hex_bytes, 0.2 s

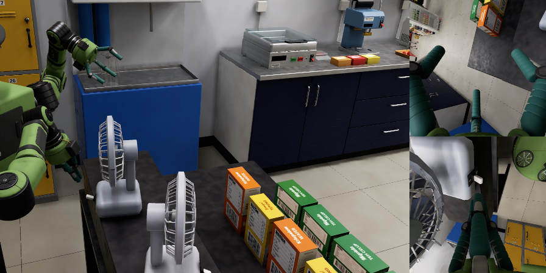R -351 694 1080, 34 92 20, -62 38 -68, 2. L -288 456 1380, 84 50 -22, -43 37 -82, 102. Camera 1716, 2 44 90, 100 -5 0

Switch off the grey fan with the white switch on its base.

7FB7F6944800800800FEB800800800800800800000
